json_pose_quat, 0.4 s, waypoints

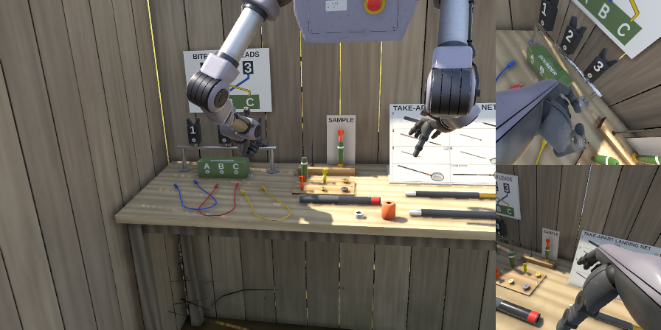R 221 -152 226, 17 48 -86, 97 9 25, 96, tips 15 -12 123, 26 105 124, 5 106 125, -16 106 122, -40 102 103. L 304 375 156, 60 -64 -49, -48 -77 42, 9, tips 15 -29 109, 22 -63 110, 5 -43 74, -11 -40 66, -27 -38 60. Base. Camera -1261 -185 696, 87 35 -34, 35 -93 -6
{"right": {"position": [0.221, -0.152, 0.226], "rotation": [0.092, -0.627, -0.733, -0.247], "gripper": 0.096, "thumb": [0.015, -0.012, 0.123], "index": [0.026, 0.105, 0.124], "middle": [0.005, 0.106, 0.125], "ring": [-0.016, 0.106, 0.122], "little": [-0.040, 0.102, 0.103]}, "left": {"position": [0.304, 0.375, 0.156], "rotation": [0.312, 0.851, -0.135, 0.400], "gripper": 0.009, "thumb": [0.015, -0.029, 0.109], "index": [0.022, -0.063, 0.110], "middle": [0.005, -0.043, 0.074], "ring": [-0.011, -0.040, 0.066], "little": [-0.027, -0.038, 0.060]}, "base": [0.000, 0.000, 0.000]}

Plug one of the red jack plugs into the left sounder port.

{"left": {"position": [0.261, 0.461, 0.105], "rotation": [0.206, 0.936, 0.017, 0.286], "index": [0.022, -0.063, 0.109], "middle": [0.005, -0.044, 0.074]}}
